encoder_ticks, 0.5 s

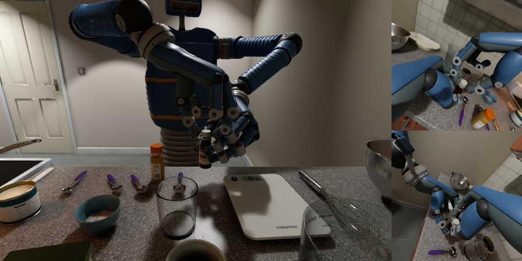R joints 95 21 78 58 -55 -46 -38, 869 -37 1069, 4 10 -99, 45 89 11, 36, tips 27 44 198, 42 106 200, 11 106 199, -18 65 106. L joints 90 26 63 91 7 37 -11, 867 -28 1012, 35 -76 -55, -91 -41 -1, 26, tips 27 -47 198, 42 -98 199, 11 -99 199, -18 -68 91. Torso joints 357. Camera 1339 -153 1214, -94 17 -30, 18 98 1
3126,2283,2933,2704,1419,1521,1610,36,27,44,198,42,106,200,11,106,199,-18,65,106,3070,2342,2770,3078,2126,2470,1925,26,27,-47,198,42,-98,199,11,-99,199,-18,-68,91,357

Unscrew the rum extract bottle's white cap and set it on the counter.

3189,2301,2840,2796,1357,1625,1822,36,26,44,198,42,106,200,10,106,199,-18,65,106,3069,2333,2772,3091,2139,2521,1934,11,30,-79,187,39,-82,194,10,-81,191,-18,-68,91,357
